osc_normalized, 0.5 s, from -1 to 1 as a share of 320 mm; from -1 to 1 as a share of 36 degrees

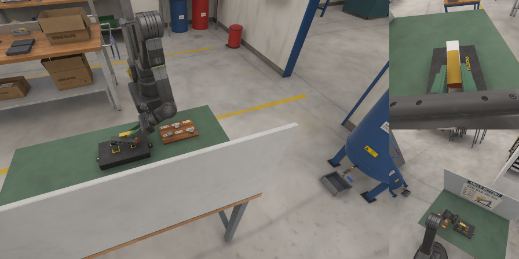R 520 -217 124, -9 -90 -42, -100 10 0, 22. Base. Camera 1233 -199 816, -63 29 -72, 42 91 -1

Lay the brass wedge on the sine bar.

[0.003, 0.010, -0.028, 0.000, 0.000, 0.000, 1.00, 0.000, 0.000, 0.000]
